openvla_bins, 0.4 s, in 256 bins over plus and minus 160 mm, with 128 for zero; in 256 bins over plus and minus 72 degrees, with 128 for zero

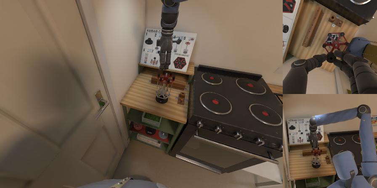R 134 -183 683, 1 70 71, 5 71 -70, 19, tips 0 -20 176, 15 21 177, -15 21 178. Base. Camera 655, 0 -70 -71

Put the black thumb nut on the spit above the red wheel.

135 140 117 128 119 119 7 128 128 128 128 128 128 128 128 128 128 128 128
